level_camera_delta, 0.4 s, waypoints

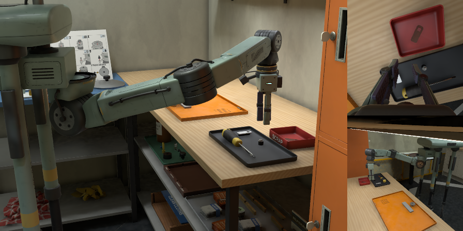R 289 408 1321, 1 100 -1, -2 -1 -100, 34. Base. Camera 482, -1 29 96, 100 2 0

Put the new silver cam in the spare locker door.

R440508527500464501500
